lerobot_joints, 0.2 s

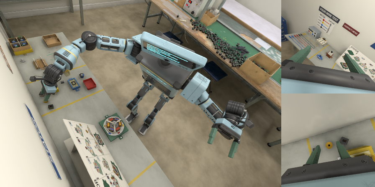R joints 132 49 -112 66 -95 58 40, 706 -462 63, 43 -14 -89, -32 -95 0, 52. L joints 50 73 41 133 65 -93 -132, 426 478 388, 93 17 -32, 25 -94 22, 110. Torso joints 334. Base. Camera 878 191 968, -57 -20 -79, -59 77 23
{"right_j1.pos": 132.0, "right_j2.pos": 48.6, "right_j3.pos": -111.7, "right_j4.pos": 65.9, "right_j5.pos": -95.2, "right_j6.pos": 58.0, "right_j7.pos": 39.9, "right_grip.pos": 47, "left_j1.pos": 50.3, "left_j2.pos": 73.2, "left_j3.pos": 40.9, "left_j4.pos": 133.1, "left_j5.pos": 65.5, "left_j6.pos": -92.7, "left_j7.pos": -132.3, "left_grip.pos": 100, "t1.pos": 334.0, "forward.pos": 0.0, "left.pos": 0.0, "turn_left.pos": 0.0}

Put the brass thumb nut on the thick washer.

{"right_j1.pos": 131.3, "right_j2.pos": 48.4, "right_j3.pos": -111.6, "right_j4.pos": 65.5, "right_j5.pos": -95.1, "right_j6.pos": 57.4, "right_j7.pos": 39.2, "right_grip.pos": 41, "left_j1.pos": 50.3, "left_j2.pos": 73.2, "left_j3.pos": 40.8, "left_j4.pos": 133.1, "left_j5.pos": 65.5, "left_j6.pos": -92.7, "left_j7.pos": -132.2, "left_grip.pos": 100, "t1.pos": 334.0, "forward.pos": -0.1, "left.pos": 0.0, "turn_left.pos": 0.0}
